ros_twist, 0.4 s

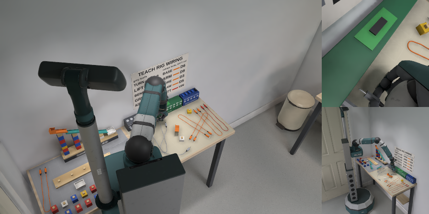R 568 -251 33, -2 56 -83, 16 -82 -55, 0, tips 18 36 105, 19 55 108, 7 45 63. Base. Camera -613 160 1449, 66 -24 -71, -34 -94 1

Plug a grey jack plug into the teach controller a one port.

twist: {linear: {x: 0.032, y: 0.007, z: 0.001}, angular: {x: 0.00, y: 0.02, z: 0.03}}
gripper: {position: 0.000}
thumb: {thumb_x: 0.000, thumb_y: 0.000, thumb_z: 0.000}
index: {index_x: 0.000, index_y: 0.000, index_z: 0.000}
middle: {middle_x: 0.000, middle_y: 0.000, middle_z: 0.000}
cmd_vel: {linear: {x: 0.000, y: 0.000}, angular: {z: 0.000}}
